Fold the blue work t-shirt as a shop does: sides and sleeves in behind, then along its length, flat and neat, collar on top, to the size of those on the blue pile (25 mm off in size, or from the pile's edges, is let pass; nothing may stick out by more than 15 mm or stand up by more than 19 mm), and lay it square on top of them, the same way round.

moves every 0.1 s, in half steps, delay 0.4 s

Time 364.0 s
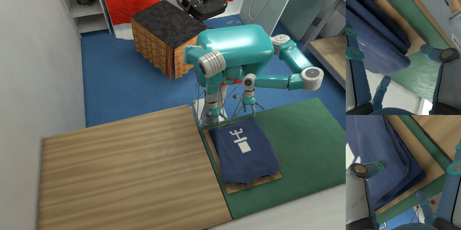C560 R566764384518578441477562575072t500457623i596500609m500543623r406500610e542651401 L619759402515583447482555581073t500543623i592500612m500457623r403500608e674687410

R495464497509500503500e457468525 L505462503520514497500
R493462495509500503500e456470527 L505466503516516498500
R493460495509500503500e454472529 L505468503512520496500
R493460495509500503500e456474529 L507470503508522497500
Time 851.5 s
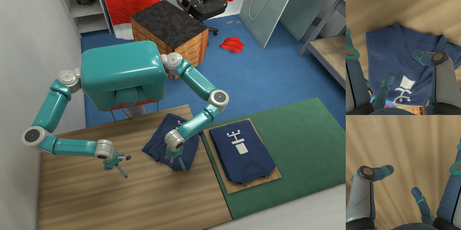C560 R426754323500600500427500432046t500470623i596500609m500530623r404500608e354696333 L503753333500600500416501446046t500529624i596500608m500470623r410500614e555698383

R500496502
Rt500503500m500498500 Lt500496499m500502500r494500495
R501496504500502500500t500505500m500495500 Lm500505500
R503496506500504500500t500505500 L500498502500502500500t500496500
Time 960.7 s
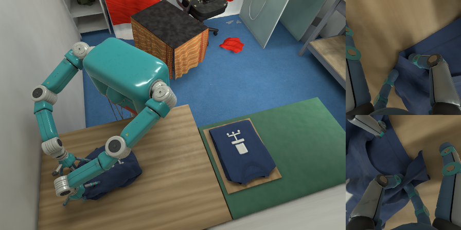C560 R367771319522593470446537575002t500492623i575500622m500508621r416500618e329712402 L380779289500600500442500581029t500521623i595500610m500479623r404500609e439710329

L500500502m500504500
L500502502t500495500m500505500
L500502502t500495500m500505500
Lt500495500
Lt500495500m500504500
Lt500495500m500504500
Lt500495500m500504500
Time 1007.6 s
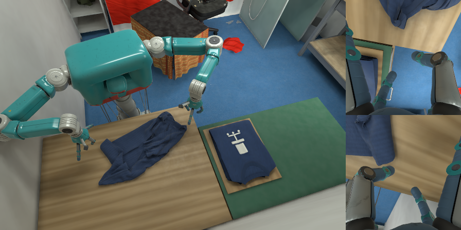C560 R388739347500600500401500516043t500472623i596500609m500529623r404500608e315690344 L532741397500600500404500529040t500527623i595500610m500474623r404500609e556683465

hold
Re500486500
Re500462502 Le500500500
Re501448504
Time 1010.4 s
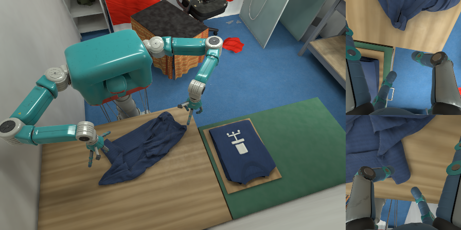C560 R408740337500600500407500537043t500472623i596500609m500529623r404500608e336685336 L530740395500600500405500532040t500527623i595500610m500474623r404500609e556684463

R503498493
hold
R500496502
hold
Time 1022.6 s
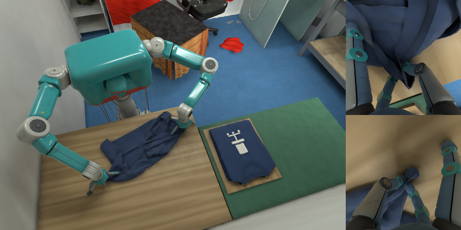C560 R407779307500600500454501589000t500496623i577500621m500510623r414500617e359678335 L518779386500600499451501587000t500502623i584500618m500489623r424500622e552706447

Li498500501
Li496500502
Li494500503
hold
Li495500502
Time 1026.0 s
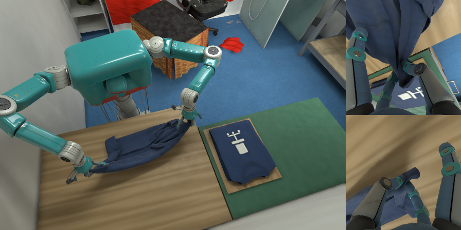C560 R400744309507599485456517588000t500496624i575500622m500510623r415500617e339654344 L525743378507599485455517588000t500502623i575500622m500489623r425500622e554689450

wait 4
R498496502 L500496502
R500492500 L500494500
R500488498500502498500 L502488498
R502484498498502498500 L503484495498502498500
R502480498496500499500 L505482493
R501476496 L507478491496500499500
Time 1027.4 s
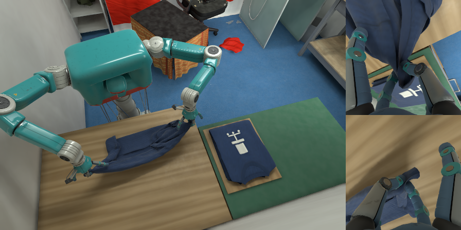C560 R400741309508598483456518588000t500496624i575500622m500510623r415500617e338653345 L526741376508598484455518588000t500502623i575500622m500489623r425500622e554688450

R506454489493500497500 L513458482493500497500
R506452489493500495500 L513454480493500495500
R506452487493502495500 L513452480493502495500
R504450487491502497500 L511452480493502495500
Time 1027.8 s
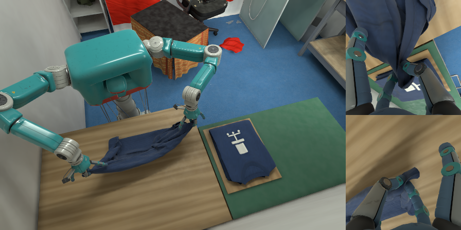C560 R401735307509598480457522588000t500496624i575500622m500510623r415500617e337651346 L528735373509598480456522587000t500502623i575500622m500489623r425500622e554686449

R506450487491500497500e500480512 L511452480493502497500
R506450487491500495500 L513452482493502497500
R506450487493502495500 L513452482491500495500
R506450487493502495500 L511452480491500495500
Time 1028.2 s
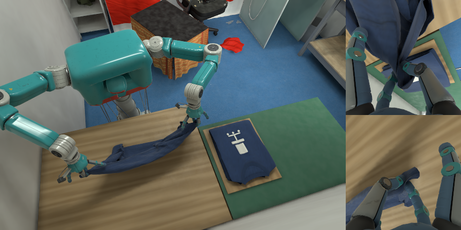C560 R403725303512596475458528587000t500496624i575500622m500509623r415500617e335648348 L531726368512596475457527586000t500502623i575500622m500489623r425500622e553682448

R506450487491500497500 L509450480493502495500
R506450485489500496500 L509450482493502495500
R506450485489500494500 L509450482489500496500
R506450487489500494500 L509452482487500494500
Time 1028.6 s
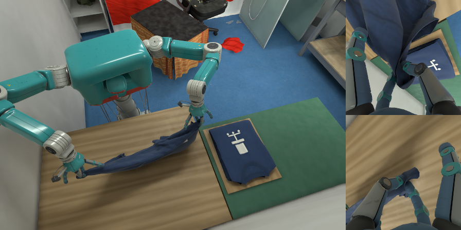C560 R404714300515594470460534585000t500496624i575500622m500509623r415500617e335644351 L534716364514594470459533585000t500502623i575500622m500489623r425500622e552679446

R506450487487500496500 L510450484487500494500
R506452485487500496500 L510450484487500494500
R506450485487500494500 L508450485487500494500
R504450485489500494500 L508450485487500494500
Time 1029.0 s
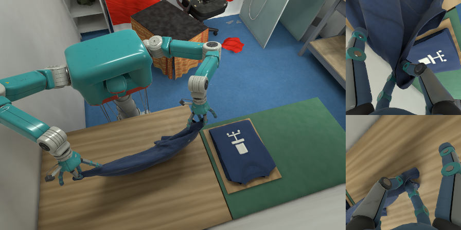C560 R406704296518591463461541583000t500495624i575500622m500509623r415500617e334642352 L537706359517592465461539583000t500502623i575500622m500489623r425500622e550675444

R504450485489502494500e502486512 L508450485487500494500
R506452487487500494500 L508450483487500494500
R506452487487500494500 L510450484487500494500
R504450485487500494500 L508448485487500494500
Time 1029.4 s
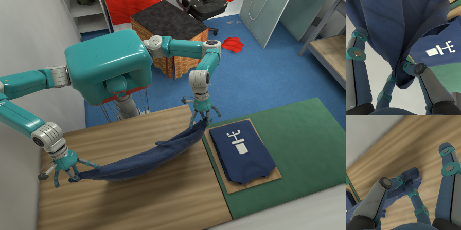C560 R407693293522587455463550578000t500495624i575500622m500509622r415500617e333640354 L539695355521587456463549579000t500502623i575500622m500489623r425500622e549672443

R504450483487500496500 L508448485487500494500
R506450483487500496500 L506448487487500494500
R506452485489500494500 L508450487487500494500
R504452485489500494500 L506450487487500494500
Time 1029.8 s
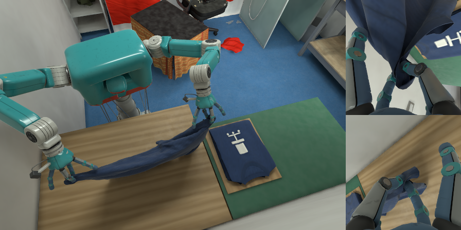C560 R409683289525581447466558574000t500495624i575500622m500509622r415500617e334638356 L541685351525582448465558574000t500502623i575500622m500489623r425500622e548669442

R504456487489500494500m500460459 L504452487489500496500
R504460487489500496500 L504456489489500496500
R502464488489500496500 L505460491491500495500
R502466490491500495500 L505464493491500495500
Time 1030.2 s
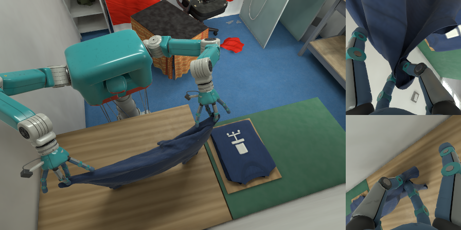C560 R410673285528575440468566568000t500495624i575500622m500509622r415500617e334637357 L543674347528575440468566568000t500502623i575500622m500488623r425500622e547666441

R503470491493500497500 L503468495491500497500
R503474493493500497500 L501474496493500497500
R501480496 L502478498495500497500
R499484496496500499500 L502482498
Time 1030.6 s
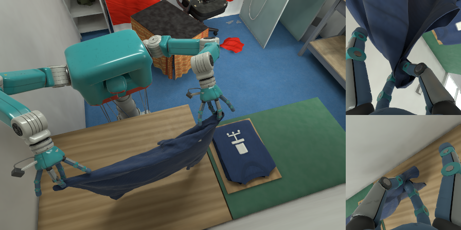C560 R411664281531569435471572562000t500495624i575500622m500508622r415500617e335636357 L545665344531569435471572563000t500502623i575500622m500488623r425500622e545663439

R500488500 L500486500498500498500
R500492502
R498494502 L500494502498500500500
hold
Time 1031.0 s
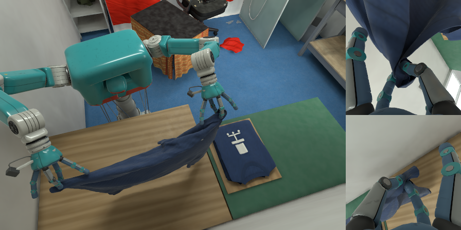C560 R412659279533566432472576559000t500495624i575500622m500508622r415500617e336635358 L545660342533565432472576559000t500502623i575500622m500488623r425500622e544662439

hold
hold
hold
hold
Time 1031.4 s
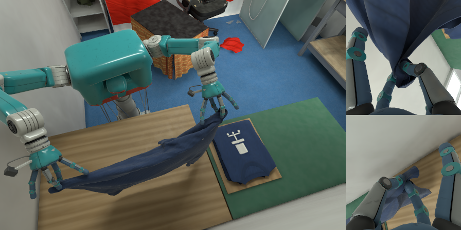C560 R412658279533565431472576559000t500495624i575500622m500508622r415500617e336635358 L546658342533564431473576558000t500502623i575500622m500488623r425500622e544661438

L499496504
hold
hold
hold
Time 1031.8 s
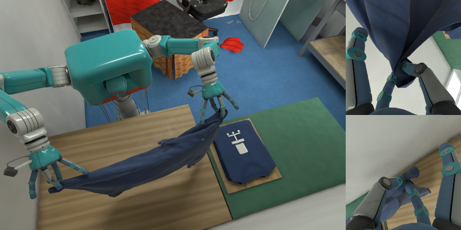C560 R412658279533565431472576559000t500495624i575500622m500508622r415500617e336635358 L546658342533564431473576558000t500502623i575500622m500488623r425500622e544661438

hold
R498496502
hold
hold
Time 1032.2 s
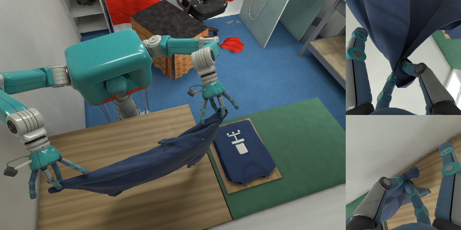C560 R412658279533565431472576559000t500495624i575500622m500508622r415500617e336635358 L546658342533564431473576558000t500502623i575500622m500488623r425500622e544661439

hold
hold
R498496502
hold
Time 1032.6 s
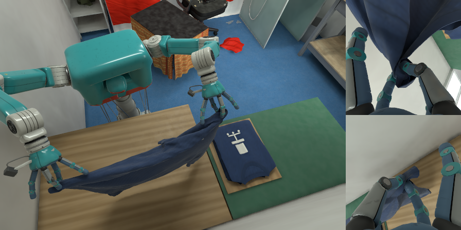C560 R412658279533565431472576559000t500495624i575500622m500508622r415500617e336635358 L546658342533564431473576558000t500502623i575500622m500488623r425500622e544661439

hold
hold
hold
hold
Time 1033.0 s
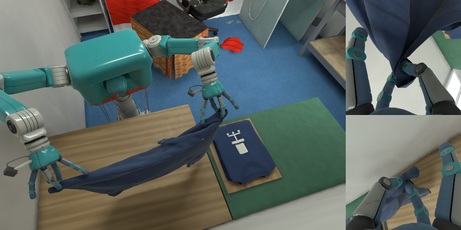C560 R412658279533565431472576559000t500495624i575500622m500508622r415500617e336635358 L546658342533564431473576558000t500502623i575500622m500488623r425500622e544661439

R498498500e503494504 L498498502
R499500496498502500500 L500498498
R503500493 L503502493
R502504488498502502500 L504506489
R503508481496502503500 L508508483
R505512479494502503500 L509510480498500498500
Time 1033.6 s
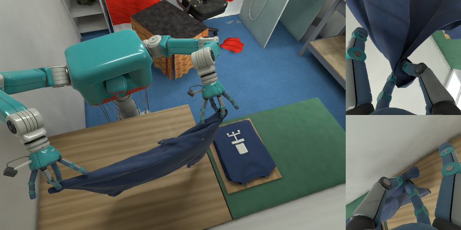C560 R412658279533565431472576559000t500495624i575500622m500508622r415500617e336635358 L546658342533564431473576558000t500502623i575500622m500488623r425500622e544661439

R505514477495502505500 L509516478
R506516475495502505500 L511520476498500498500
R506522475495504505500 L511524478
R505528477495504507500 L509526480496500501500
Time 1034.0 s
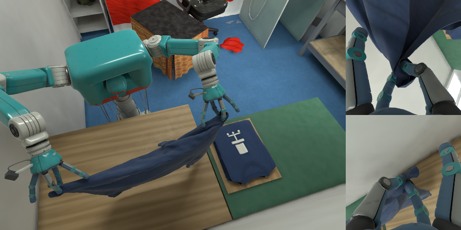C560 R413660275531564430472577558000t500495624i575500622m500508622r415500617e339635357 L547660339533564431473577558000t500502623i575500622m500488623r425500622e543662437

R502530484493504507500 L504530487
R501534492495504509500 L503536493500500500500
R498538502501504510500 L500538502507500503500
R495542509506506513500 L498544512511500506500
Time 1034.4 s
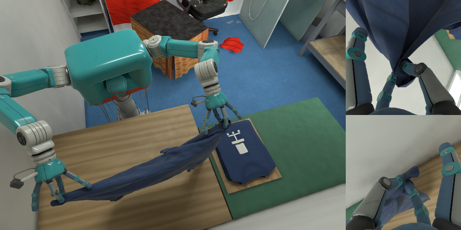C560 R414665269527562427471578556000t500495624i575500622m500508622r415500617e343637354 L549665334534563430473577557000t500502623i575500622m500488623r425500622e543665434

R494546515508506515500 L497546519513500506500
R495548521510506513500 L497546523513500506500
R491546524510506513500 L494546525513500506500
R489544524510506515500e512498500 L494544525515500506500
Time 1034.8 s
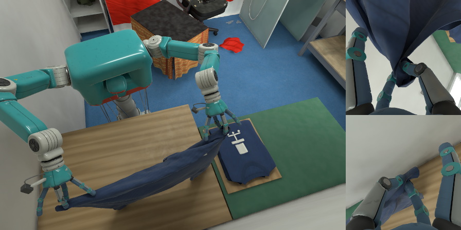C560 R415673267520563425467577555000t500495624i575500622m500508622r415500617e347638353 L550673331533564431472577558000t500502623i575500622m500488623r425500622e544669433

R491542524510504513500e512498500 L494542525513500506500
R491540524510504511500e508502499 L494540525511500506500
R490540526509504509500e504504497 L494540527513500506500
R490538526509502507500e502504498 L492538527513500504500
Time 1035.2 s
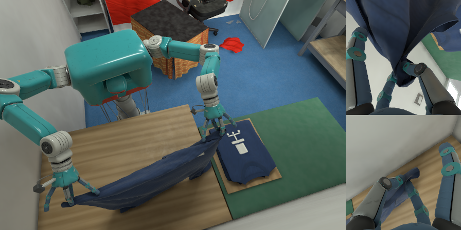C560 R413684271510569429462569562000t500495624i575500622m500509622r415500617e349639352 L549685336529572437469569565000t500502623i575500622m500489623r425500622e546672436

R490538528511502504500 L492536529511500504500
R490538530511502504500 L492536529511500506500
R490536530511502506500 L490536530511500506500
R490536530509502507500 L491538532511500504500
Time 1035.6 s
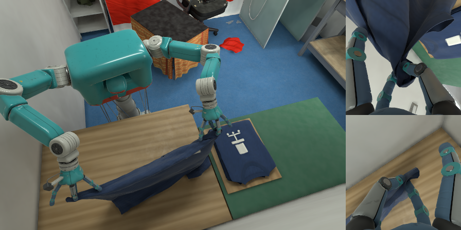C560 R411694276502575434458561568000t500495624i575500622m500509622r415500617e351639351 L548695341526579445466561572000t500502623i575500622m500489623r425500622e548675438

R491536532509502507500 L491536534511500504500
R489536534511504506500 L491534536511500504500
R489536536511504506500e492516489 L489534536511500504500
R489534536511502506500e490518487 L487534536511500506500
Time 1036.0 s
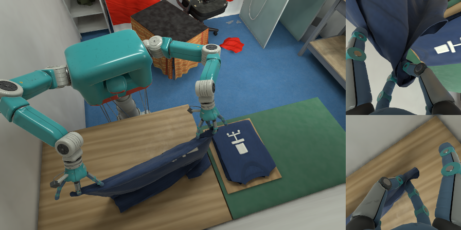C560 R409705282497581441457552573000t500495624i575500622m500509622r415500617e351641351 L546705348522585453464552577000t500502623i575500622m500489623r425500622e550678442

R487532536509502507500 L487532536511500506500
R488530540509502507500 L488532540511500504500
R490530542511502506500 L488532542511500504500
R488530540511502506500 L488530540511500506500
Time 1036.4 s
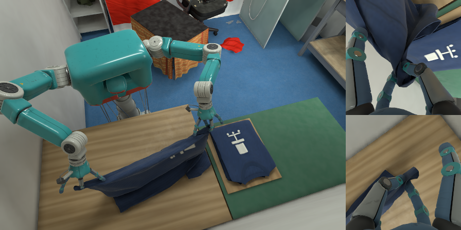C560 R407712289492584446456545578000t500495624i575500622m500509623r415500617e350642349 L544712355520589459462546580000t500502623i575500622m500489623r425500622e551680445

R488528538509502505500 L488526538511500506500
R490524538509502505500 L488522538511500504500
R491520534509502505500 L489518534509500503500
R493518531507502505500 L490516530507500503500
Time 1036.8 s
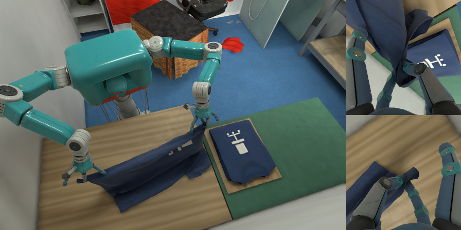C560 R405720297487587453455537581000t500495624i575500622m500509623r415500617e350644348 L541720363516593466461538584000t500502623i575500622m500489623r425500622e553681449

R492514527505502503500 L492514527507500503500
R493510523505500503500 L493510523505500503500
R493506519504500501500 L493508519504500501500
R494506515504500501500 L494506515504500501500
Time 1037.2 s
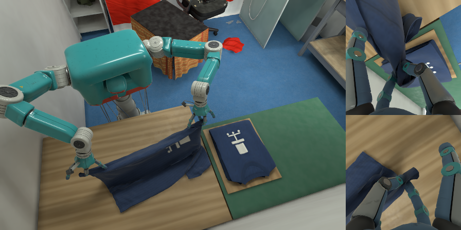C560 R402727306482590460455529585000t500495624i575500622m500509623r415500617e350645348 L539727371513596474459529587000t500502623i575500622m500489623r425500622e555683454

R497504509 L496502511
R499500506 L499500506
L499498504
hold
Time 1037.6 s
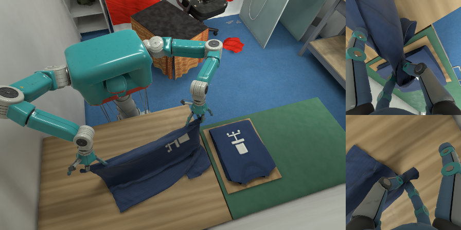C560 R401729310481591463455526585000t500495624i575500622m500509623r415500617e350645348 L537729376511597477459526587000t500502623i575500622m500489623r425500622e555683456

R498498502
hold
hold
hold
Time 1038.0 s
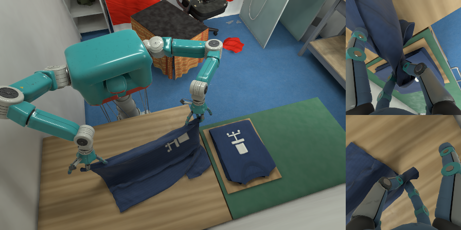C560 R400730312480591464455524586000t500495624i575500622m500509623r415500617e350645347 L537730377511597478459524588000t500502623i575500622m500489623r425500622e555683457

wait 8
R499498504500502502500 L499500504
R497502507 L499502506502500502500
R496506511502500502500e504498501 L498506512
R494510517e502498502 L494510517502500502500
R493514523504500501500e502502500 L493516521504500501500e504496512
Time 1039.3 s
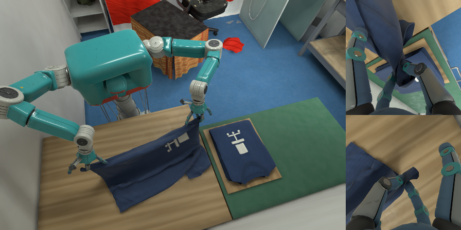C560 R400730312480591464455524586000t500495624i575500622m500509623r415500617e350645347 L537730377511597478459524588000t500502623i575500622m500489623r425500622e555683457

R490520526504502501500 L492520526504500501500
R488526530507502503500 L488524530505500503500
R487528536507500503500m500459458 L487528536507498503500
R488528538507500503500 L486530539507500503500
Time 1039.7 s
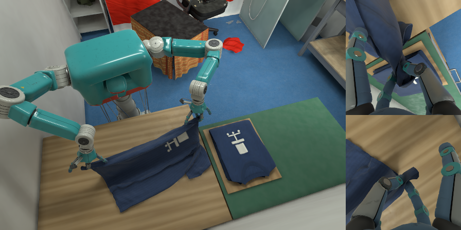C560 R399733314479591465455523586000t500495624i575500622m500509623r415500617e351645348 L536733380509597480459522588000t500502623i575500622m500489623r425500622e556684458

R486528539507502503500 L486530539507500505500
R486530539507502503500 L488530538509500505500
R486530539507502503500 L488528538507500503500
R486530539507502503500 L486528539507500503500
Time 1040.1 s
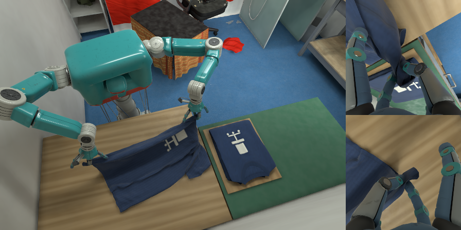C560 R397739321477592469455518588000t500495624i575500622m500509623r415500617e351646347 L534739386508598484458518589000t500502623i575500622m500489623r425500622e556684462

R486528541507502503500 L486528541507500503500
R486528541509500503500e516508496 L486528541507500503500
R484528541509500503500e511510494 L486528541507500503500
R486526541507502503500e500524488 L486526539507500503500
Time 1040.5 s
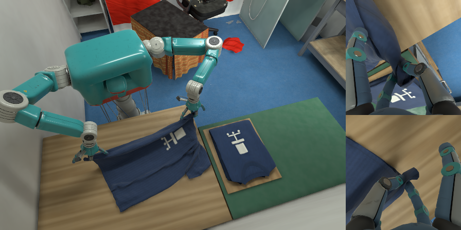C560 R394746330474593474456512589000t500496624i575500622m500509623r415500617e352649345 L531746394505599489457512590000t500502623i575500622m500489623r425500622e557686466

R486528539504502501500e491534483 L484526539505500503500
R484528539504500499500e494530487 L484526541504500501500
R484526541504500499500 L486526541504500501500
R486524541506500499500 L486526541505500503500
